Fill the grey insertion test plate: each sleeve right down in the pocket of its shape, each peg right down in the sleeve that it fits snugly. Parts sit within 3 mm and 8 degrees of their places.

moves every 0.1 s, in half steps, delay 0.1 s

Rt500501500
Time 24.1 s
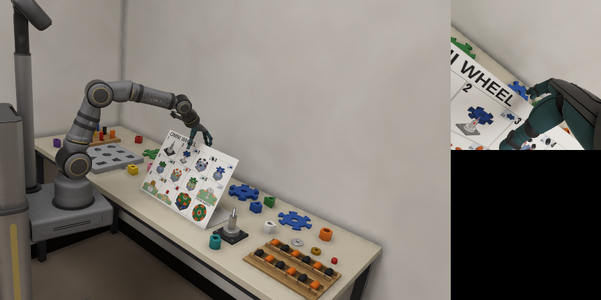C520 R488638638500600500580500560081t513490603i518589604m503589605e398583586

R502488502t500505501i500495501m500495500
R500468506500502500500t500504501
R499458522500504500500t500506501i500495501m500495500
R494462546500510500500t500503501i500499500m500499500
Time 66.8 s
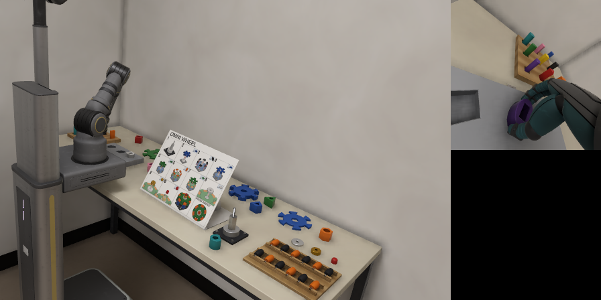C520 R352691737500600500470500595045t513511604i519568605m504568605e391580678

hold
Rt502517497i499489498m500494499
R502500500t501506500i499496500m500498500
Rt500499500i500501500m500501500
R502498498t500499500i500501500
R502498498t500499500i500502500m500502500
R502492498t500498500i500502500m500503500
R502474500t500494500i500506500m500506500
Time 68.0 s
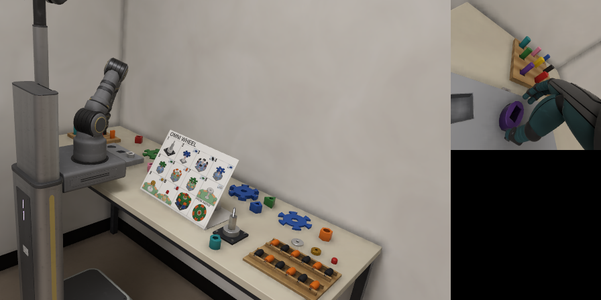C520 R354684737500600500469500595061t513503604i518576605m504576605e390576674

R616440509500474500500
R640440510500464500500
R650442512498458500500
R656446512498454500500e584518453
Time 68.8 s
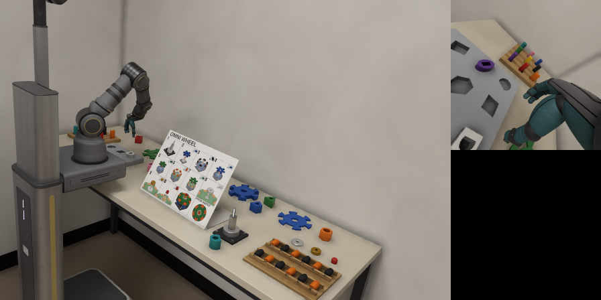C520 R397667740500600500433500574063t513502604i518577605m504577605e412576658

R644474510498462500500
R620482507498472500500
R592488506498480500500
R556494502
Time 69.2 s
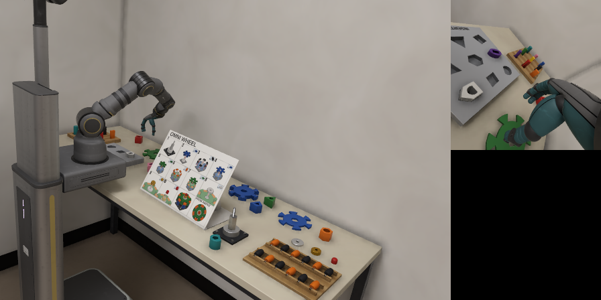C520 R421662741499600500419500558063t513502604i518577605m504577605e422586660

hold
hold
hold
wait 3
R498498500
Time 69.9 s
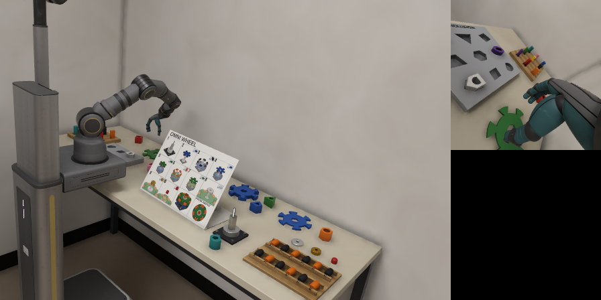C520 R424662741500600499418500557063t513502604i518577605m504577605e423588660

hold
hold
B500498500
B500494500
B500487500
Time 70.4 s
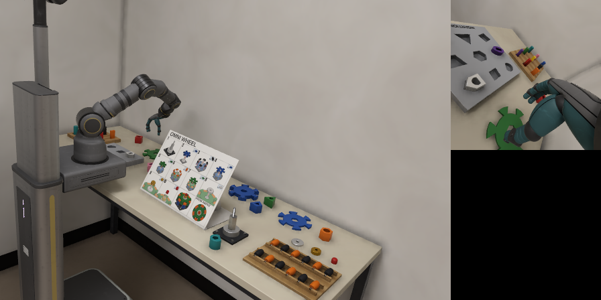C520 R424662741500600499418500557063t513502604i518577605m504577605e423588660

B500479501
B500471501
B501463501
B501456501
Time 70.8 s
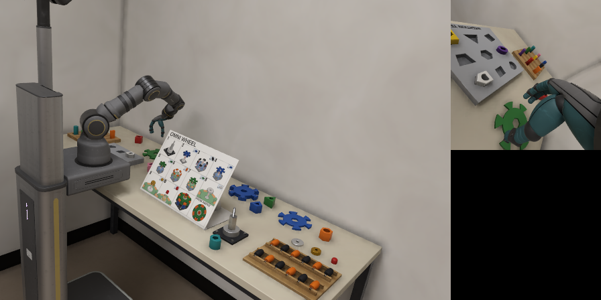C520 R430662735500600499417500556063t513502604i518577605m504577605e428588655

B501450501
B500445501
B500440501
B500435501
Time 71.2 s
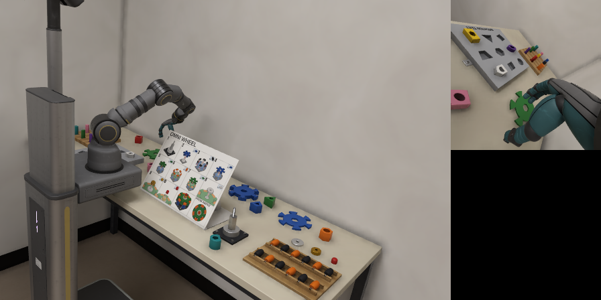C520 R445662722500600499417500556063t513502604i518577605m504577605e443588643

B501430502
B501427502
B501425502
B501423501
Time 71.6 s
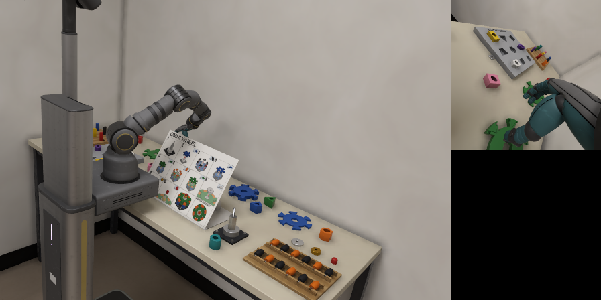C520 R466662704500600499417500556063t513502604i518577605m504577605e463588626

B501421502
B501421502
B500421502
B500423501
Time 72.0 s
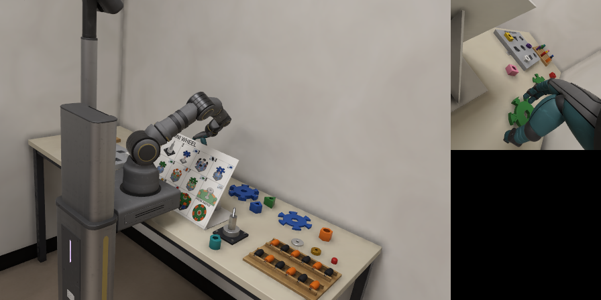C520 R490662684500600499417500555063t513502604i518577605m504577605e487588606

B501425502
B501428502
B501430502
B500435501
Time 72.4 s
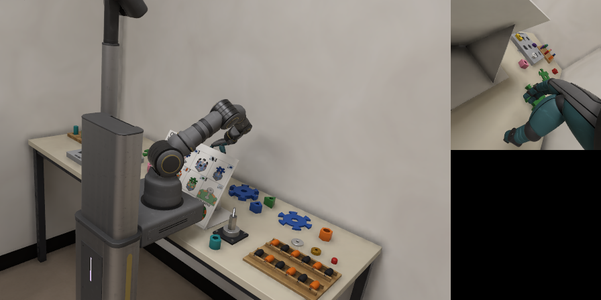C520 R514662663500600499416500555063t513502604i518577605m504577605e515588582

B501440501
B500445501
B500451501
B500457501
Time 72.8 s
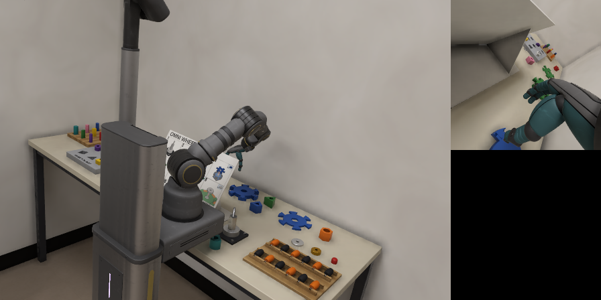C520 R530662650500600499416500555063t513502604i518577605m504577605e528588571

B501464501
B501471501
B500479500
B500487500
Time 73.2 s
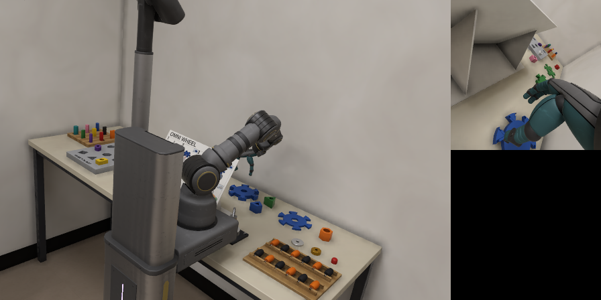C520 R541662641500600499416500555063t513502604i518577605m504577605e541588560

hold
hold
hold
hold
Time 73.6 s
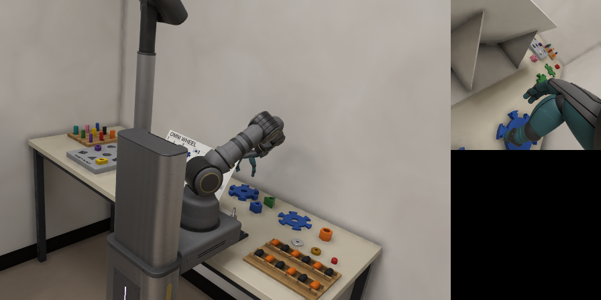C520 R541662640500600499416500555063t513502604i518577605m504577605e542588559

hold
R524500501506496496500
R550502504514492493500
R582504505525486487500
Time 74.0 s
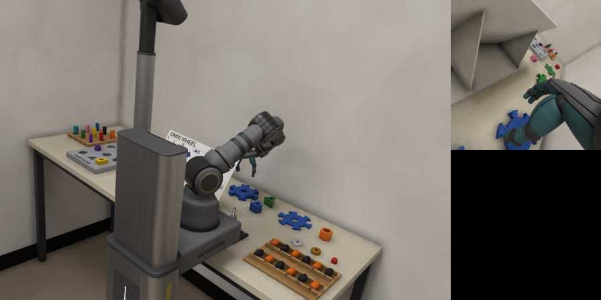C520 R543662640501600501416500554063t513502604i518577605m504577605e542588559

R600512508533482483500
R606536508539480480500
R606564506541480480500
R602588506539482482500
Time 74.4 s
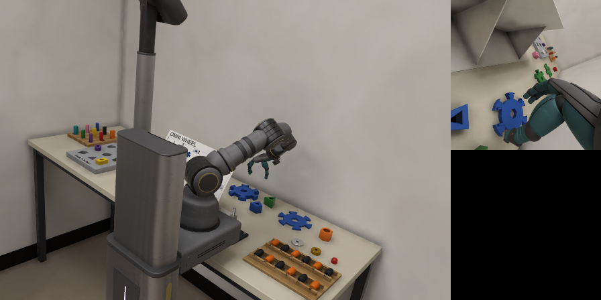C520 R558665642509598519411500545063t513502604i518577605m504577605e547593557

R598598506535484485500
R576592505526488489500
R552578504516492493500
R528552501
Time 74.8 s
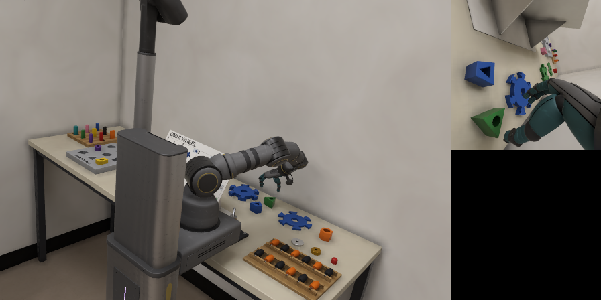C520 R573680643514592537407499537063t513502604i518577605m504577605e554607556

hold
R504508500502500498500
R500500500
hold
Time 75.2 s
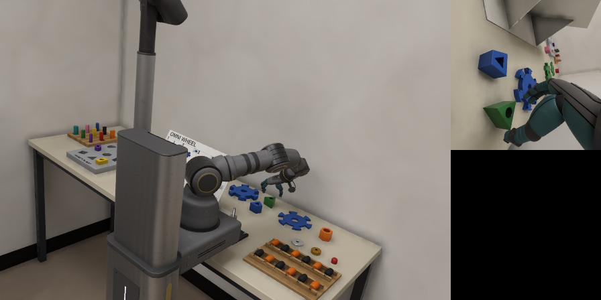C520 R576685644515591539407500536063t513502604i518577605m504577605e555612557

hold
R496518502t500505500i500496500m500495500
R492536506
R492550506i500496500m500495500
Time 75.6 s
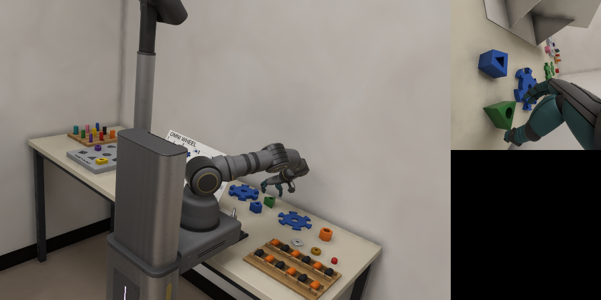C520 R575686644515591540407500536059t513504604i518575605m504575605e555612557

R494550504t500504500m500499500
R498536500t500510500i500494500m500497500
Rt500501500i500499500m500499500
hold
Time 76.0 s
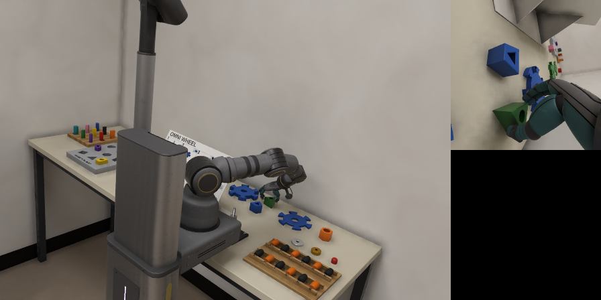C520 R574694644515591539407500536046t513511604i518570605m504571605e555618559

hold
hold
R500498500
Rt500506500i500495500m500494500
Rt500512500i500489500m500489500
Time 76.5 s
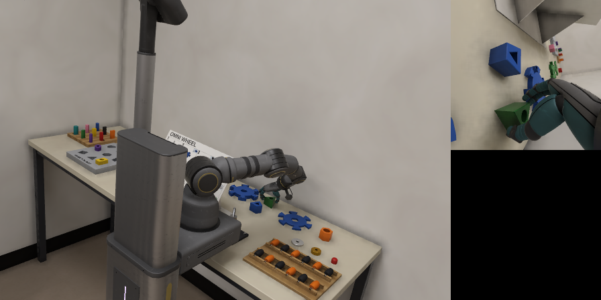C520 R574694644515591539407500536051t513508604i518571605m504571605e555618559

Ri500488500m500488500
Rt500502500i500499500m500499500
Rt500509498i500497499m500500499
Rt501518496i499492498m500498498
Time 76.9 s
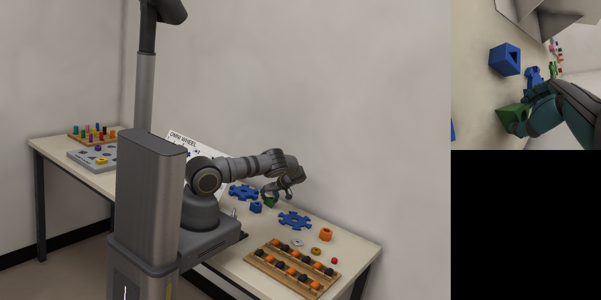C520 R574694644515591539407500536037t513515605i518565606m503564605e555618559

Rt501520495i499488497m500494498
Rt502520495i499486497m500490498
R498486498i499485497m501489497
R492462498i499486497
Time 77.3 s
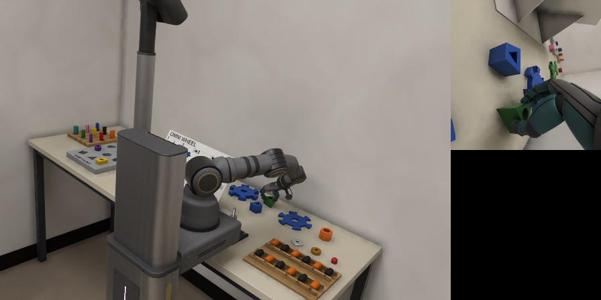C520 R574694644515591539407500536033t513518604i518562605m502564605e555618559

R478428497498500502500
R454396494t501520495i499489498m501491498
R428376491494498502500
R404370486492496502500
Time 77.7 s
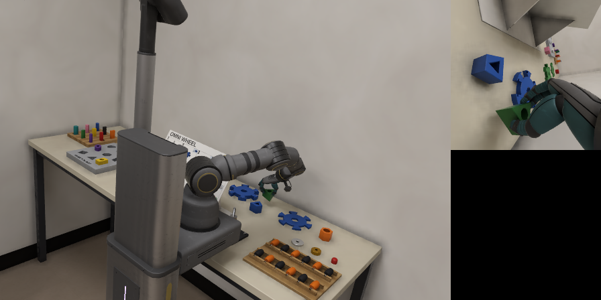C520 R570682644515591539407500536032t513518604i518561605m502563605e555610556

R389372484490494504500
R381374483490494506500
R377376483488494506500
R375378481488494506500
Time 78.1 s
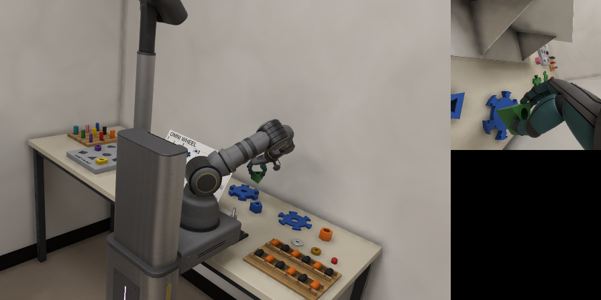C520 R550659642512593534406500533032t513518604i518561605m502564605e547587550

R373378481486494505500
R373378483486494505500
R375378483486492505500
R375380483486492505500
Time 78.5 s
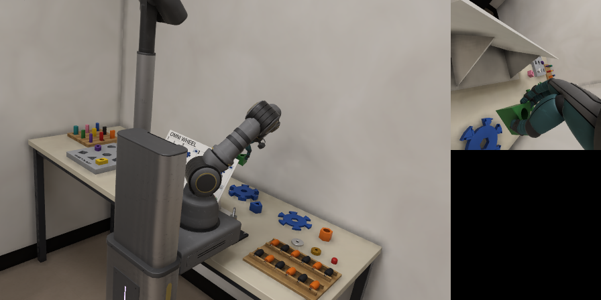C520 R530640639509596527405501531032t513518604i518561605m502564605e535574547

R377390483486492505500
R379410483484494505500
R373438483484492505500
R359466482482492505500
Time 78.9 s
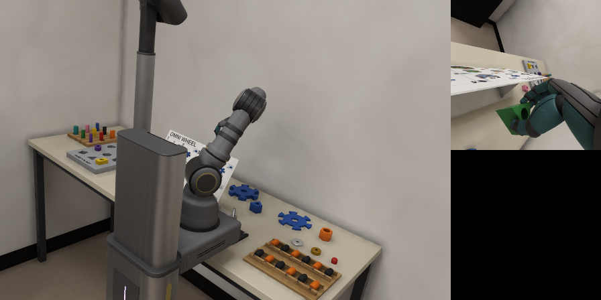C520 R512626637506598521404501527032t513518604i518561605m502564605e527568546

R347486480482492505500
R343498478482492505500
R355514478484492505500
R373538481486494505500
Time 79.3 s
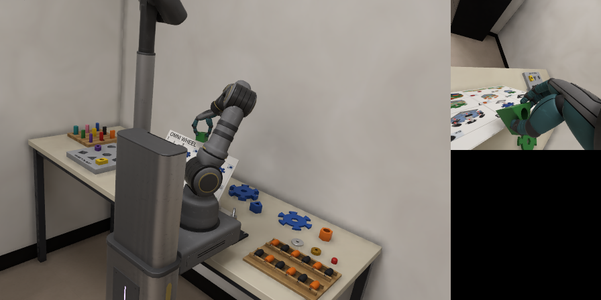C520 R488623634503599511403501523032t513518604i518561605m502564605e519565548

R387568483488494504500t500520495i499488497m502490497
R392598486490496504500
R395616484492496502500
R395622484492496502500
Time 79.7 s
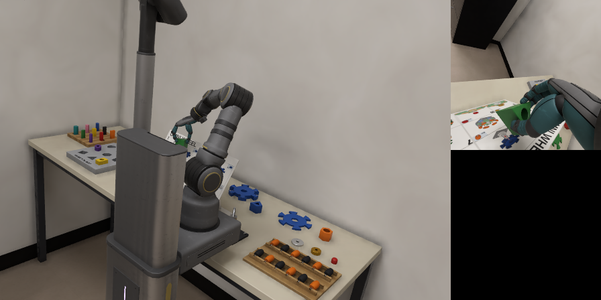C520 R468634631501600504402500520032t512518604i518561605m503564605e517567554

R407610484494496502500
R424590487
R450562492498498502500
R474534495
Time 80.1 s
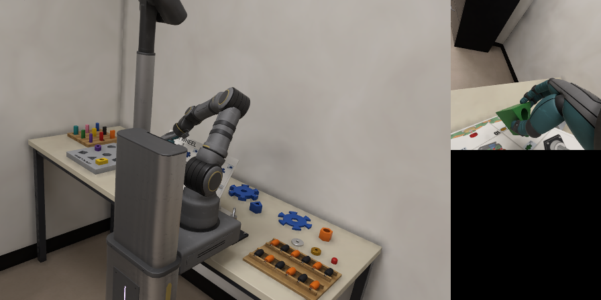C520 R453652629500600500402500518032t512518604i518561605m503564605e516572565

hold
hold
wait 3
Rt503520494
R504498498
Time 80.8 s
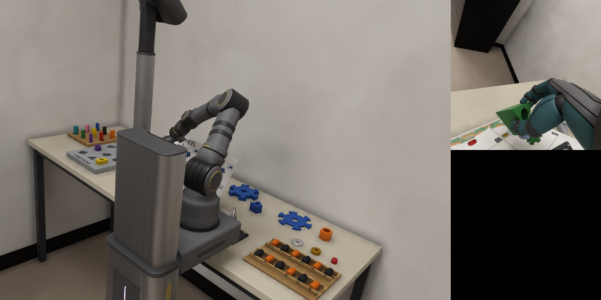C520 R451655629500600499402500517032t512518604i518561605m503564605e515574567

hold
hold
hold
hold
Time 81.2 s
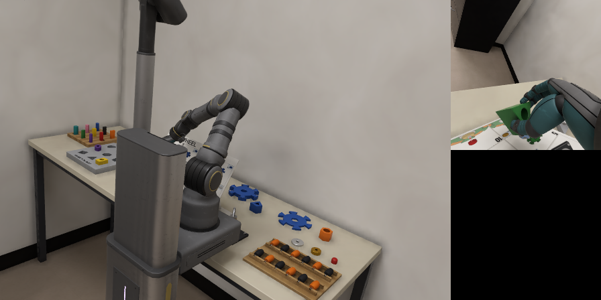C520 R451655629500600499402500517032t513518604i518561605m503564605e515574567

B498505500
B495515499
B491527499
R496500502 B488537499
B485546499
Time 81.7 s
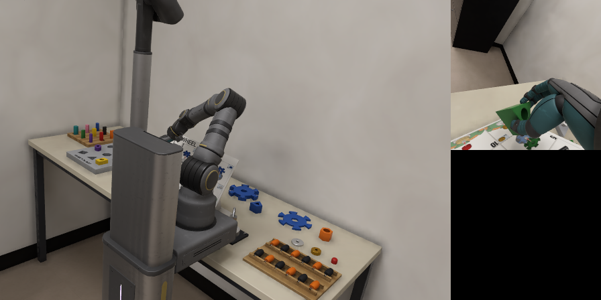C520 R447654630500600500402500518032t513518604i518561605m503564605e510574569

B483555498
B480562498
B479566497
B478568497
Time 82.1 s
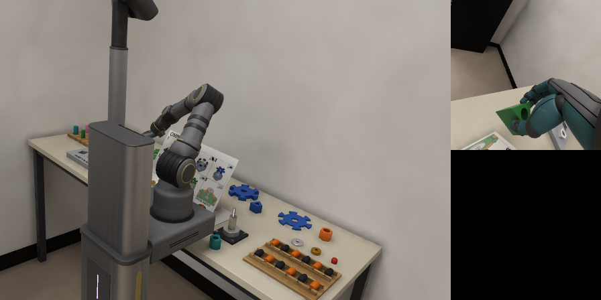C520 R427655639500600500402500518032t513518604i518561605m503564605e490574578

B478569497
B478568498
B479565498
B480559498
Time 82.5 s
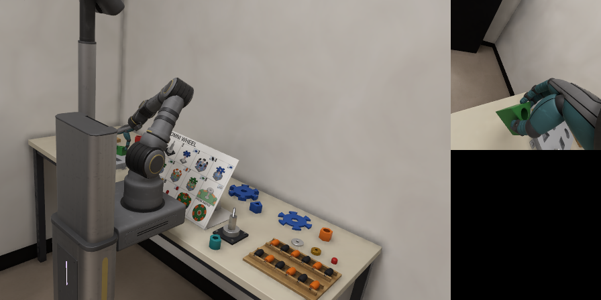C520 R401655651500600499402500519032t513518604i518561605m503564605e464574588

B483552498
B486543499
B489533499
B493522499
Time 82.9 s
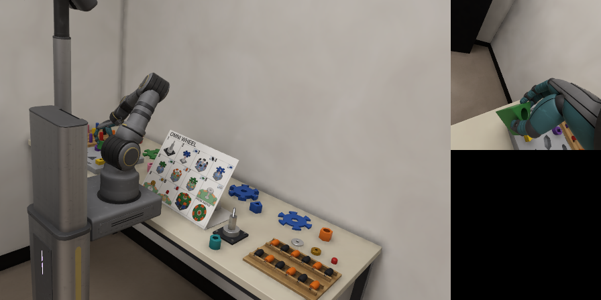C520 R379655660500600499402500519032t513518604i518561605m503564605e441574598

B496511499
hold
hold
hold
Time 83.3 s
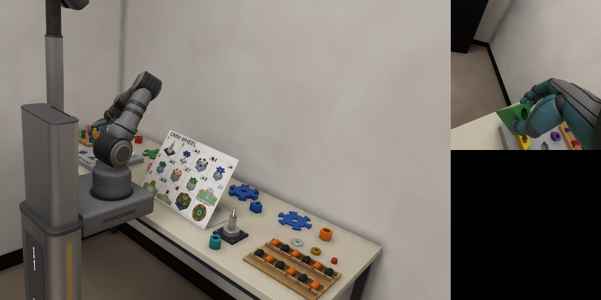C520 R375655662500600499402500519032t513518604i518561605m503564605e438574599

hold
hold
hold
R493506518504500500500
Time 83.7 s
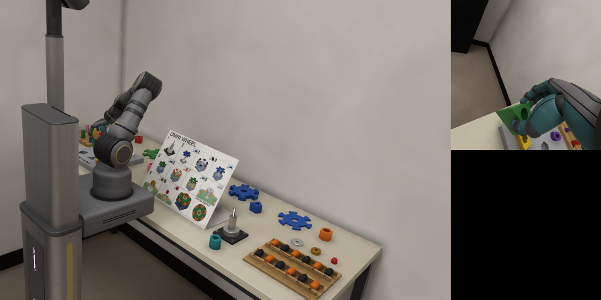C520 R375655662500600499402500519032t513518604i518561605m503564605e438574599

R482514539510500498500
R465528571518500497500
R454540592526500495500
R446554608532500495500
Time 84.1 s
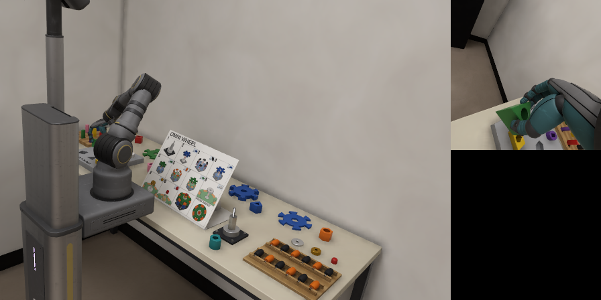C520 R371658671501600507402500519032t513518604i518561605m503563605e435578606

R441564618538500494500
R439572622542500494500
R439576620542500494500
R443578612538500494500
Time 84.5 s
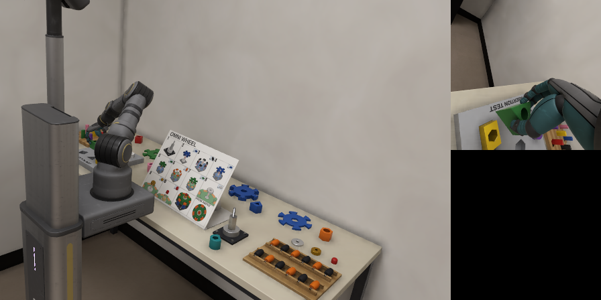C520 R362669691505596527402500519032t513518604i518561605m503563605e425590617

R450578602532500495500
R463572577524502497500
R476564551516502499500
R489542526
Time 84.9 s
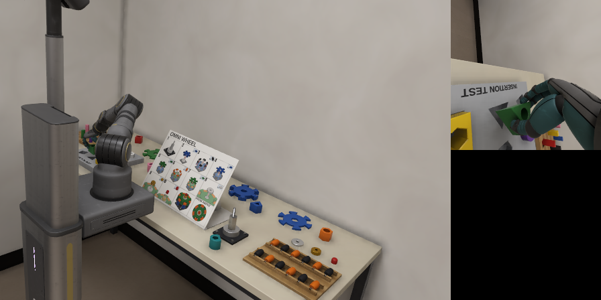C520 R355680705508592539402500519032t513518604i518561605m503563605e417602623

hold
hold
hold
hold
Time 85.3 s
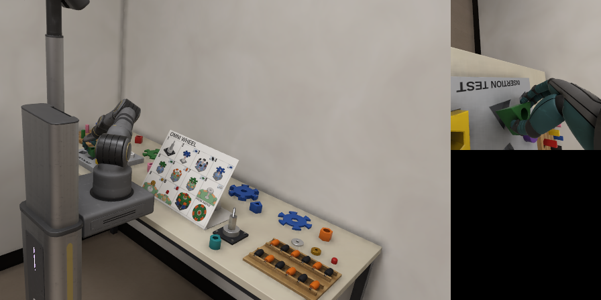C520 R354684707508591542402500520032t513518604i518561605m503563605e415608625

hold
R500498500488496504500
R500498502478492505500
R500498504466490509500
R500498502466490509500
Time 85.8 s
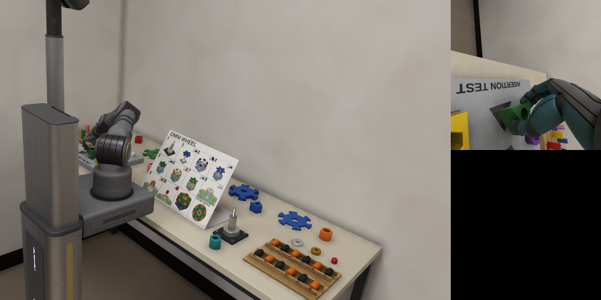C520 R354684707506593535402499517032t513518604i518561605m503563605e414610625

R502498500474492507500
hold
hold
R502498498
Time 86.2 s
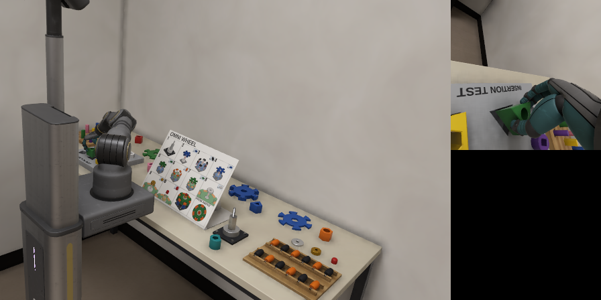C520 R354685707501597522401498513032t513518604i518561605m503563605e410620626

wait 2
R502500498
R502504498498502502500
R502510498
R500512498
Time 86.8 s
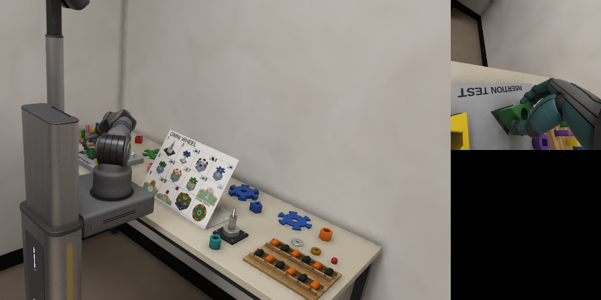C520 R354685707501598522401497514032t513518604i518561605m503563605e410620626

R500514500
R500514500
R502514498
R502514498
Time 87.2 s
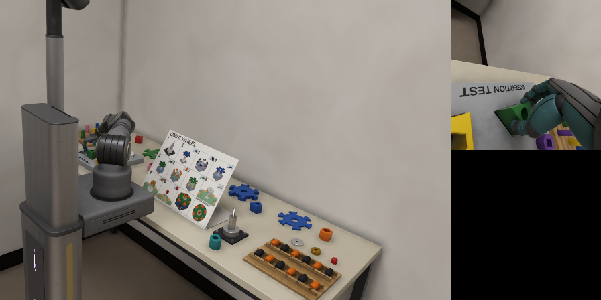C520 R353687707500598521401497514032t513518604i518561605m503563605e410622626

R502516498
R502514500
R502512500
R500514500
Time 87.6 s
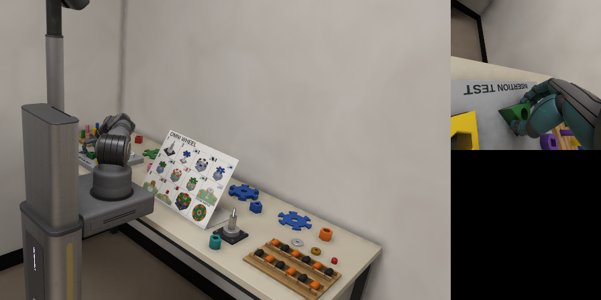C520 R354690707500598521401497514032t513518604i518561605m503563605e409624626

R500512500t503520495i497488497m502490498
hold
hold
hold
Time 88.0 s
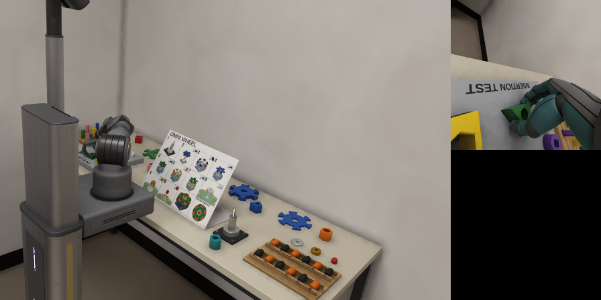C520 R353691707500598521401497514032t513517604i518561605m504563605e408625626

R502502500t502516496i499492498m501493498
R504500500t501506499i499497499m500498499
Rt500499500i500501500m500501500
R502498500t500499500i500501500m500501500
Rt500498500i500502500m500502500
R502492500t500498500i500502500m501503500
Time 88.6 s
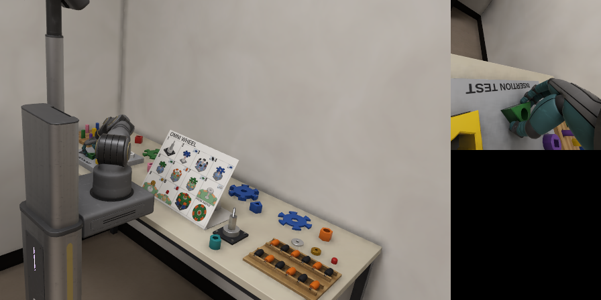C520 R353691707500598521401497514036t513515604i518562605m503564605e409625626

R504474498t500494500i499506500m501506500
R510452500500502500500t500496500
R530438501500506500500t500492500i499509500m500508500
R554436504498512500500t500489500i500512500m500511500
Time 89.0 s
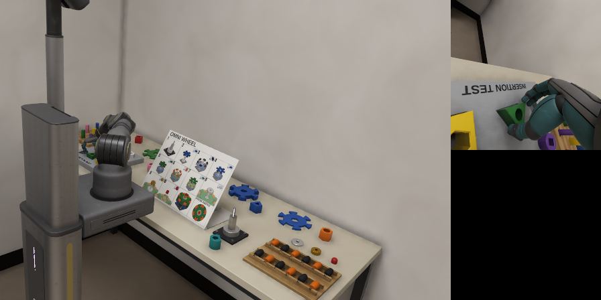C520 R354687707500598521401497515046t513511604i518568605m504570605e410623626

R590438508498520500500i500509500m499508500
R620440509496530500500
R642440508496538502500
R652440506494544502500i500501500
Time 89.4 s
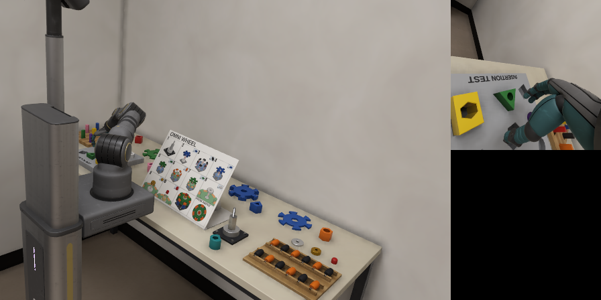C520 R368677708503598520404497526065t513501604i518578605m503579605e420611626

R656440504494548502500
R656438500494552502500
R656438496494556502500
R656438494494558502500
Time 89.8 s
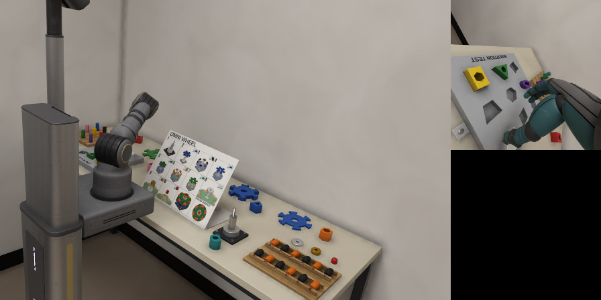C520 R393668708507598516414497551066t513500604i518578605m503579605e433597620

R656438492494560504500
R657438488494562504500
R657438484494564506500
R657438480494564506500
